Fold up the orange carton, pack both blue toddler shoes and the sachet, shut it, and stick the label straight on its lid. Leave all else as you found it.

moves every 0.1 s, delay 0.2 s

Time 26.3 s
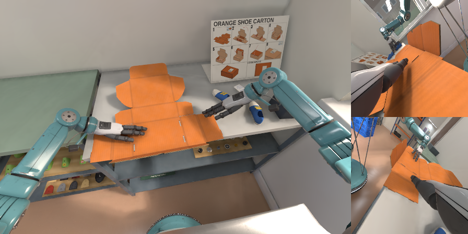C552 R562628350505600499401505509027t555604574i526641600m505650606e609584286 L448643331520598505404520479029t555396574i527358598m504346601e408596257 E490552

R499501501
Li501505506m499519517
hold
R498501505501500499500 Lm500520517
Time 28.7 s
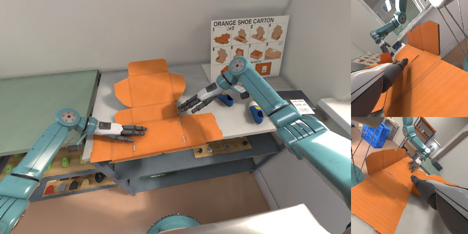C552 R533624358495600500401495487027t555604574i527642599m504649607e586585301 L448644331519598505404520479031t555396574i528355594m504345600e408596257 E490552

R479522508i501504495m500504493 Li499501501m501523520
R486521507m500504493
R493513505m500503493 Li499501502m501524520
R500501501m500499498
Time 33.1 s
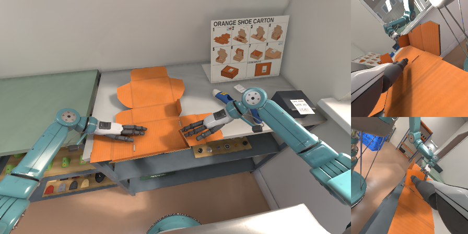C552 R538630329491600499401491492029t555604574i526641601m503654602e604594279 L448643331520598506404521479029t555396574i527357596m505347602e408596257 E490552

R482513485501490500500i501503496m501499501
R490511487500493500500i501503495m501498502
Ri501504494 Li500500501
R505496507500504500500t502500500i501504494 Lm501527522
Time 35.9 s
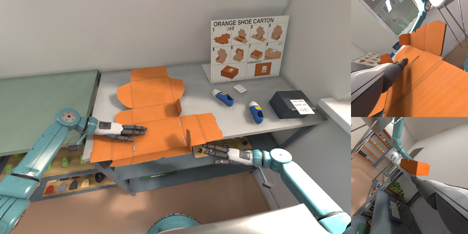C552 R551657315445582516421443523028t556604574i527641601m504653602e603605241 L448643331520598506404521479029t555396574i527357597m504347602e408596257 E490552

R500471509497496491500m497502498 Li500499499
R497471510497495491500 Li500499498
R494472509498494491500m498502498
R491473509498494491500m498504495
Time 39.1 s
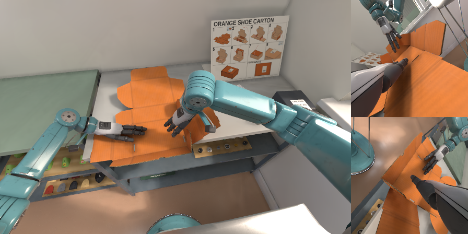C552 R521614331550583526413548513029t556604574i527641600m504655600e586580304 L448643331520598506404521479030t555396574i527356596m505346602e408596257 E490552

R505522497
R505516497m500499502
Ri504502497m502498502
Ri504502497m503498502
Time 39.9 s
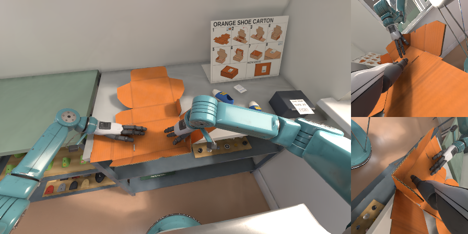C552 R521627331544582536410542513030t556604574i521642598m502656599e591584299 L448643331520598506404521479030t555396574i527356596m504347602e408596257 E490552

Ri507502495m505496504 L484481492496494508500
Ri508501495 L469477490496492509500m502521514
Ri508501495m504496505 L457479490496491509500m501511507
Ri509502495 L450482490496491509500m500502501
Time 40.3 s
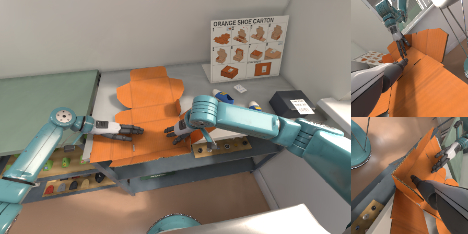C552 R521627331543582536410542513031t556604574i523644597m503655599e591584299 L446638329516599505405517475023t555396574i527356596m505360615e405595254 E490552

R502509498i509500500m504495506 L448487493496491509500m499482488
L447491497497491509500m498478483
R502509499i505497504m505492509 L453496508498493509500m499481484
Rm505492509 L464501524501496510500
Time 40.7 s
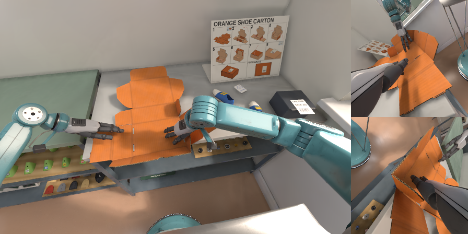C552 R521627331544582537410542513032t556604574i528646590m503656598e591584299 L426631324504600502408504462020t555396574i527356596m506366619e394589248 E490552

Ri504497504m505494508 L478505537503499509500m500496495
Ri504497504m505493508 L489508543504501508500t500500501
Ri503497505m505492509 L497509544505502506500
Rm505493507 L503511543506502504500
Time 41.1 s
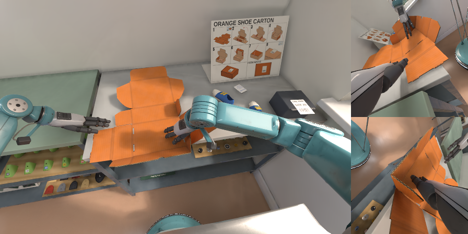C552 R521627331543583536410541513031t556604574i529645592m504655600e591584299 L410630332491600502411493455029t555396574i527356596m505348603e393585254 E490552

Ri502497505m505493508 L510512535506502500500
Ri502496505m504493508 L519513524506503495500t501500500
Ri502497504m504492508 L520508510505504492500
Ri501496505 L515498496502505490500t501500500
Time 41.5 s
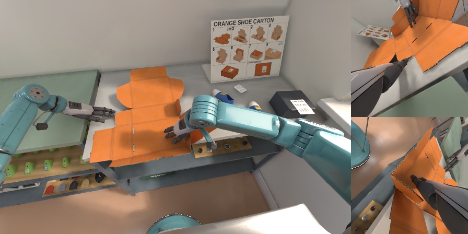C552 R521627331543583536410541513031t556604574i529645594m504654601e591584299 L411634349487599510410492457030t556396575i527356596m505347602e402582268 E490552

Ri501496505 L512488486496507491500
Ri501496505m505493507 L513483481491511493500
Ri501496505 L517482480490511496500t499500500
L520483480493507498500i503500499
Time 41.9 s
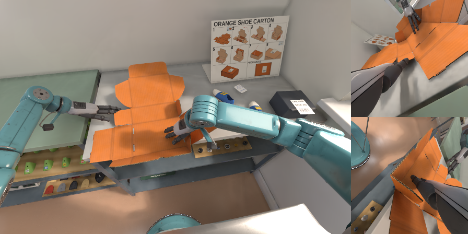C552 R521627331542583537409541512030t556604574i528645596m504653602e591584299 L418634349500599512407505463030t557396575i523357597m505347602e404583269 E490552

Ri501496504 L523486481
Ri500497503 L526488483i503499499e492508485
L528492492499501499500i501499499m500501501
Ri500495506 L528500506i499500500
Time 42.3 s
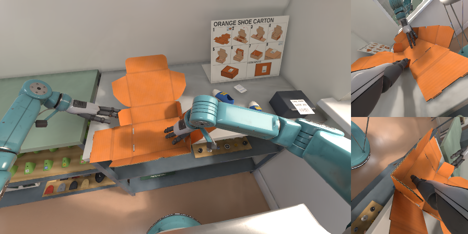C552 R521627331542583537409541512030t556604574i528645596m504653602e591584299 L426627340504600502404505472029t556396575i527358597m504347602e403584266 E490552

R505510500499501492500i500494506m506494507 L527508516m501500500
Rm507494507 L526515517m501499500
Ri500494506m507494506 L522520515m501499500
Ri500494507m507493506 L516524513m501498499
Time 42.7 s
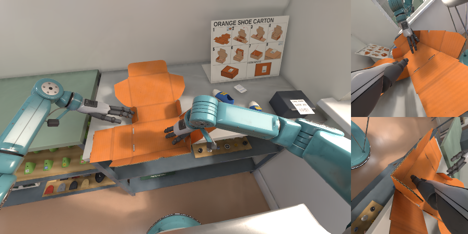C552 R521627331542583537409541512030t556604574i527645595m503653602e591584299 L436625340505600501404505473029t556396575i528357597m504349604e405585268 E490552

Rm507493506 L509520510m501498498
Ri499494507m507494505 L504511505m500498497
Ri499493507 L497497499m500502502
Rm508494506 L490483492m499499498
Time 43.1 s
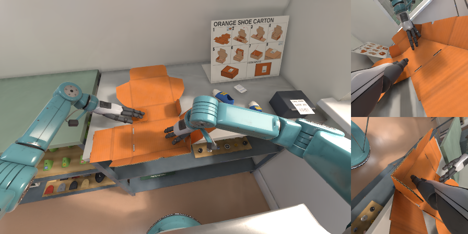C552 R521627331542583537409540512030t556604574i527644596m503653602e591585299 L444634346506600501404506473030t556396575i527357597m505346602e413586272 E490552

Rm508495506 L481475487
Ri499493508 L473477483m499496494
Ri499493508 L468487480500499500500m500499499
L466498478500498499500
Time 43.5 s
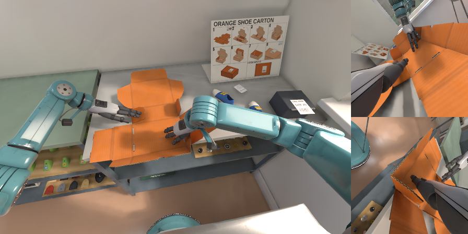C552 R521627331542583537409540512029t556604574i527644596m504653602e591585299 L441628343505600502404506473029t556396575i527357596m505349605e408586269 E490552

L468507471500496498500
Rm508495505 L473511462501493497500m500499499
Ri500492508m508495504 L480513454501491496500m500499498
L486514450502490495500
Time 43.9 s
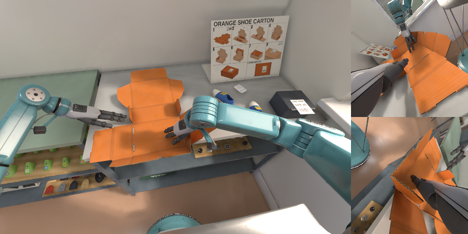C552 R521627331542583537409540513029t556604574i527644596m504653603e591584299 L427626333507600503405507470029t556396575i527357596m504348604e398587258 E490552

L490515449502489494500
L493516449502488494500m500500499
Rm508496504 L495515454501489495500m500500499
L497513462501492496500m500496495
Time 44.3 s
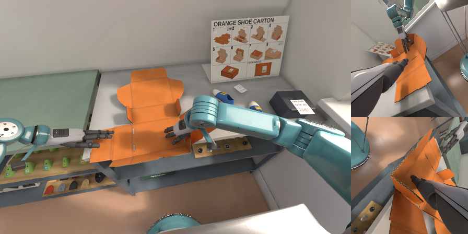C552 R521627331542583537409540513029t556604574i527643597m504652603e591585299 L421631313512599507411514457028t556396575i527357596m504350606e390589232 E490552

L498510475501495497500m500495494
Rm508495505 L499505489
L500502498
L500501501499500500500
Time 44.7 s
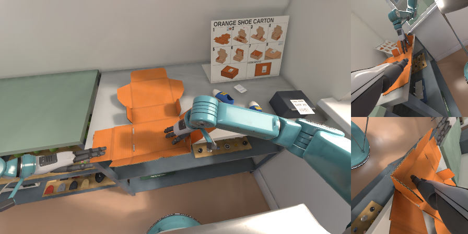C552 R521627331542583537409540513029t556604574i527644597m504653602e591585299 L419636297517598512418521446028t556396575i527357596m504350607e388587211 E490552

hold
Rm508496505 L501501498500499500500
L506504485500497499500
Rm509496504 L511507471501495498500
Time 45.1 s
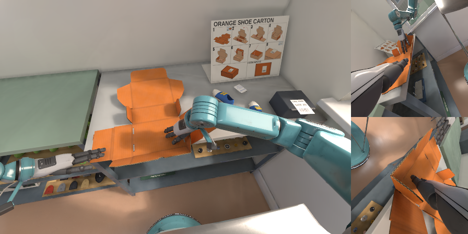C552 R521627331542583537409540513029t556604574i527644597m504652603e591585299 L419636296517598512419521446028t556396575i527357596m504349606e388587210 E490552

R505510499m508495505 L517511463502494498500m500500499
L522513464502493498500
Rm508496504 L527514478501495498500m500500499
Rm508495504 L527512494m500495494
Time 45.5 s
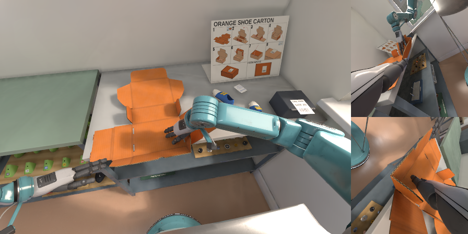C552 R521627331542583537409540513029t556604574i527643597m504653603e591585299 L425639284519597515423524440028t556396575i527357596m504351607e391585198 E490552

L518504509499502500500
Rm508496503 L507494517498504501500
Rm508497502 L498486522498506502500
L496483525498508503500
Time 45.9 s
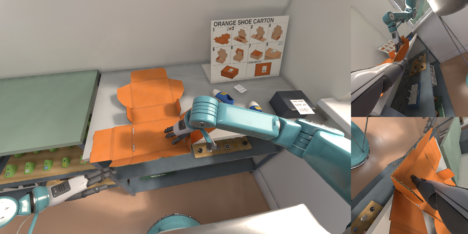C552 R520627331542583537409540513029t556604574i527643597m504653603e591585299 L434642282520597516425525439028t556396575i527357596m504350606e396588192 E490552

Rm508497503 L498481528497510504500m500497495
Rm508496504 L502481528497511504500m499496494
L507483527497511504500m499495493
L512485527498511504500
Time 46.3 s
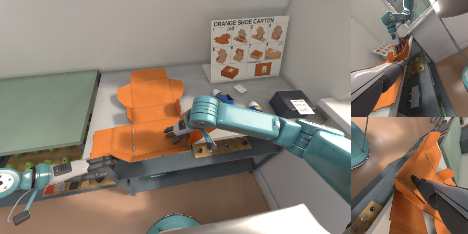C552 R521627331542583537409540513029t556604574i526643597m505653602e591585299 L433635292516598510416519448028t556396575i527357596m505350607e390588206 E490552

L516488527498511504500m499495492
L519491527498510504500m499495492
L521495525498509504500m499495492
L524499522499508504500m499496492
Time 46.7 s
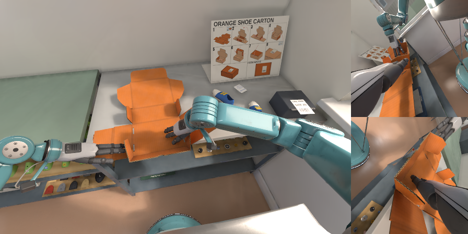C552 R521627331542583537409540513029t556604574i526643597m505653602e591585299 L438629303511599504408512462029t556396575i527357596m504349605e390590225 E490552

L527505515499509504500m500497492
L528510507500509503500m500499497
L524515498500509501500m501501502
L519516493500508500500m501499501
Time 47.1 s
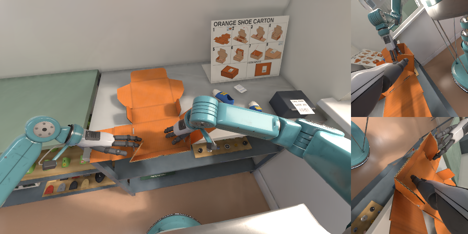C552 R521627331542583537409540513029t556604574i526643597m505653602e591585299 L448630310505600501403505474030t556396575i527357597m504345598e396594241 E490552

Ri501493508 L511511495i500500501m501503504
L502504499t499499500m500501502
L489492505500496500500
Ri501494507 L478484508500491500500t500499500i501500500m500500501
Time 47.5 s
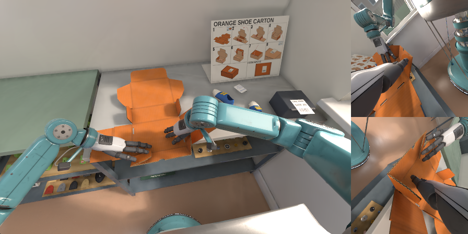C552 R521627331542583537409540513029t556604574i526643597m505653602e591585299 L455635308505600501402505483030t555396575i527356597m505346601e400596243 E490552

Rm507496505 L469484501500489498500i500499499
Ri501493507 L465490489501488496500t501500500i500501500
Ri501493507m507497504 L466492479501487496500t499499500i500501500
Ri501494506m507497503 L471490476500487498500t500499500
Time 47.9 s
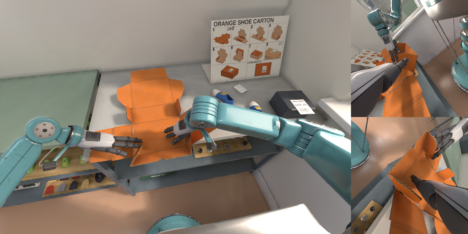C552 R521627331542583537409540513029t556604574i527643598m505653602e591585299 L445629309507600502405507471031t557397574i527356596m504346602e396594240 E490552

L478475485498487502500
Rm507498502 L483461498495487506500
Ri502494506 L490459508491487505500
Ri502494505m506498502 L496467512488486502500t498499501
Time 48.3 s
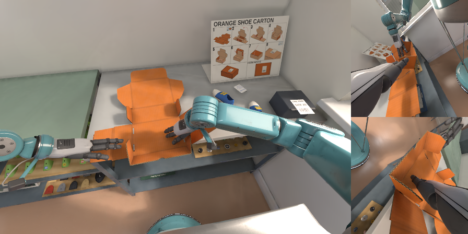C552 R521627331542583537409540513029t556604574i526643597m505653603e591585299 L434621301507600503412507453030t557397574i527357597m504346602e386586225 E490552

L502475515487486498500
Ri502493507 L505480516488487496500
Ri502492508 L506483517488487495500
Ri502493507 L506485517487487495500
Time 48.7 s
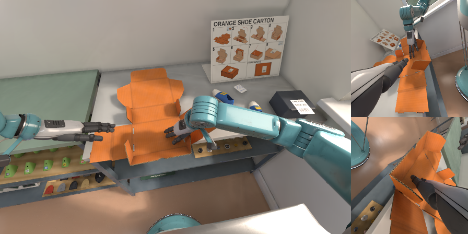C552 R521627331542583537409540513030t556604574i526644596m505654602e591585299 L433608305506599487423497436029t555396575i527357597m504346602e384582234 E490552

Ri502492508m505498502 L506486517487487495500
Ri502491508 L507486516488487495500
Ri502491509 L507486516488487495500
Rm505498501 L506487515489488495500
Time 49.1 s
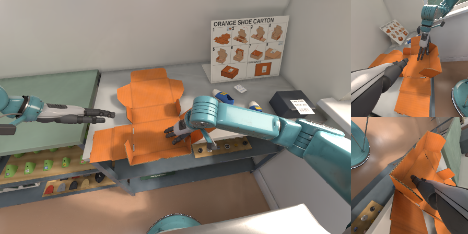C552 R521627331542583537409540513030t556604574i526644596m505654602e591585299 L436601311517594472436489424029t555396575i527357597m504346602e387581246 E490552

L503492510493492497500
Ri502491509m504497502
L500500501
hold
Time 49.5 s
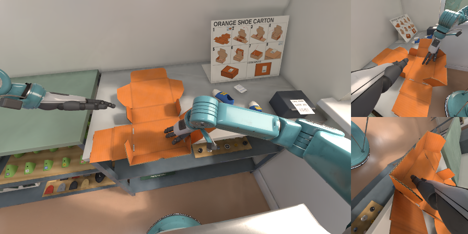C552 R521627331542583537409540513029t556604574i526643597m505653602e591585299 L438596315527589463446482418029t555396575i527357597m504346602e390580253 E490552

Ri503491509
Rm504498502
hold
L499502502
Ri503492509m503498503
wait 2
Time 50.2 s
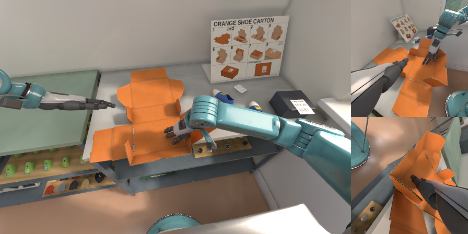C552 R521627331542583537409540513029t556604574i526643597m505653602e591585299 L438596316527589463446482418029t555396575i527357597m504346602e390580254 E490552

Ri504493507m503497503 Lt503502500i500501502m500501500
Lt518518511i498508509m500507506
Ri504493507m503497503 Lt522547529i496522520m500519514
Lt501576544i495532523m500533519
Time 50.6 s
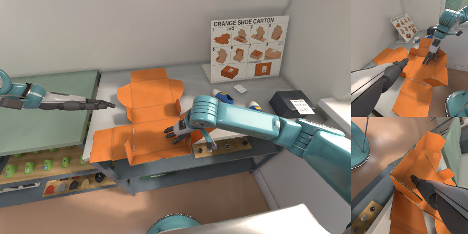C552 R521627331542583537409540513029t556604574i526643598m505653602e591585299 L438596316527589463446482418029t556396575i527357597m504347602e390580254 E490552

Rm502497504 Lt458591540i496524516m500535515
Lt442574522m500526509
Ri505494506 Lt457540507i499508504m500515504
Rm502497503 Lt479520498
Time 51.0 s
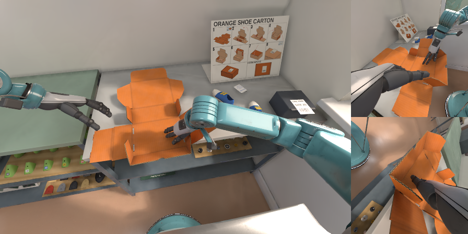C552 R521627331542583537409540513029t556604574i526643597m505653602e591585299 L438596316527589463446482418069t564467618i522386620m505379622e390580254 E490552

Rm502498503 Lt494509498
Lt494501499i500503501
Ri505494506m502498502 L502501505499496497500t495493501i500507502m500507500
Ri505494506 L505502511498490492500t496489501i500511502m500512500
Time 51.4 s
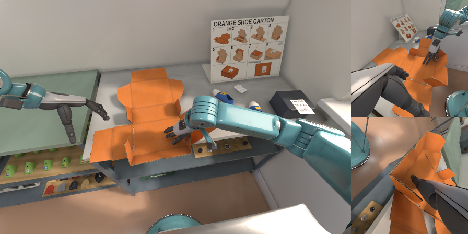C552 R521627331542583537409540513029t556604574i526643597m505653602e591585299 L438596316527589463446482418096t520510624i521393624m505393625e390580254 E490552

Rm501498502 L507504515498486489500t499487500i500514501m500511500
Rm501498502 L507504516498485488500t500490500i500511500m499511500e509514496
Rm501497503 L507504516497485488500t500491500i500509500m499512500
Ri506493506 L508504516497485488500t500495500i500508500m500511500
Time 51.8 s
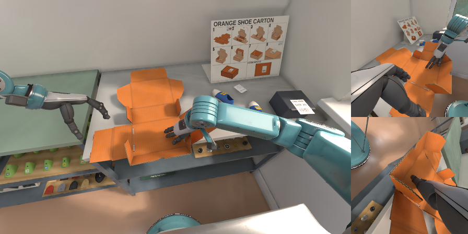C552 R521627331542583537409540513030t556604574i526644597m505654602e591585299 L440597319539585466455485412080t515500625i521405626m505404626e391583253 E490552

L508504516498485488500t500495500i500503500m500505500
L508504515498485488500i500502500m500503500
L507504515497485488500t500499500i500499500
Ri506492507 L508504515497485488500t500493499i500505499m500504499
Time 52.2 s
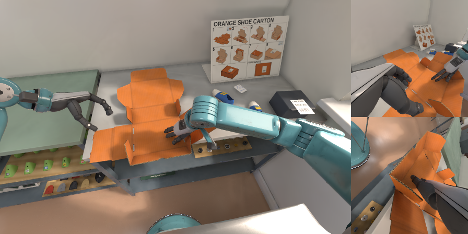C552 R521627331542583537409540513030t556604574i526643596m505653602e591584299 L444597326560575474473488405060t515491625i521416626m504416626e395588251 E490552

Rm500497503 L508504515498484488500t500500499i500499500m500501500
Ri506492508 L509504515498484488500t500493500i500504500m500502500
Ri506493507 L509504515497485488500t500503500i500499500m500499500
L509504514497485488500m500499500
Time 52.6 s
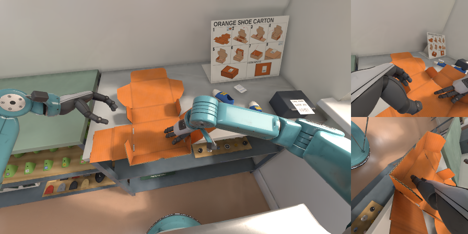C552 R521627331542583537409540513029t556604574i526643596m505653602e591585299 L448598332577562486492488401053t515486624i521418625m504418625e399593249 E490552

Ri506492508m500497504 L508504514498485488500
L509505514498485488500
Ri507492508 L510505515497485488500
Ri507492508 L510504515497484488500
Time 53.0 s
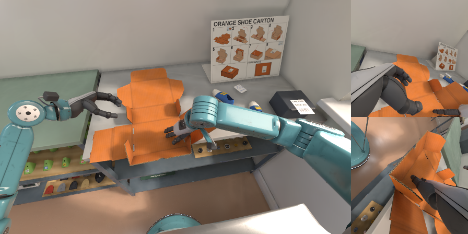C552 R521627331542583537409540513029t556604574i526643596m505653602e591585299 L452599339588548503512484402056t515488624i521417625m504418625e405599246 E490552

Rm500497503 L510504514497484488500
L509505514498485488500
Ri507493508 L509510516498485489500
L509518517498486490500
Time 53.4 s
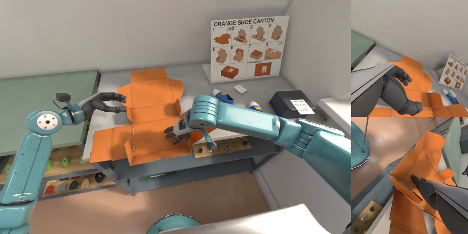C552 R521627331542583537409540513029t556604574i526643597m505653602e591585299 L456600344592534519528477407057t515489624i521417625m504417625e413605244 E490552

Ri507493507 L507525516499489492500
Ri508494506 L503531513501494496500
L500530506502498500500
L501524498503500502500
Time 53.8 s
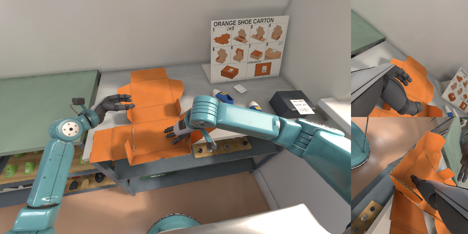C552 R521627331542583537409540513029t556604574i526643597m504653602e591585299 L460606352590519538543469415057t515489624i521417625m504417625e424610243 E490552

Rm500497503 L502512489505501503500
L504500483508502504500
L504494479508504504500
L503494477505508503500
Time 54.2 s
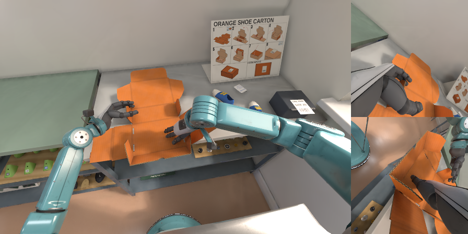C552 R521627331542583537409540513030t556604574i526643597m505653602e591584299 L461615352590518540544474414058t515489624i521417625m504416625e426611239 E490552

Ri508494505m500497504 L502495476502511501500m499503500
L501497476500512500500
Ri508494504 L501500476498512499500m498504500
Ri508493505 L502502476496512499500
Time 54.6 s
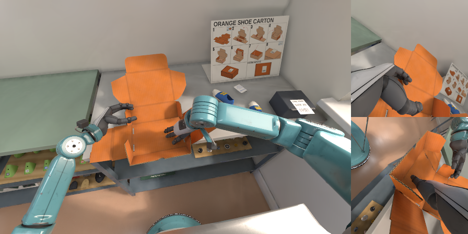C552 R521627331542583537409540513030t556604574i526644597m505653602e591585299 L462612343592519534536485408058t515489624i521417625m505415625e420610233 E490552

R502502500496501492500i508493506 L503505475494510499500m497504499
R499489501493503492500i508492507 L504508476490506498500m497504499
R498475502490504496500m500497503 L504508482490503498500
R499465500487503502500i500497503m500500499 L502507490
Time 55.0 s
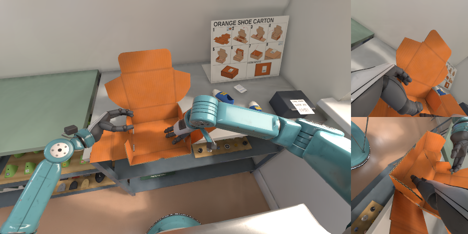C552 R521627331543583535410541513029t556604574i528643596m504653602e591584299 L463610332596519519522482404057t515489624i521417625m506417625e413608228 E490552

R502464498484503506500i494504498m500502497 Lm496498501
R505468496484503508500i493505496m500503497
R507472493485501511500i495505496 Lm496498501
R509476490487500513500i498503497
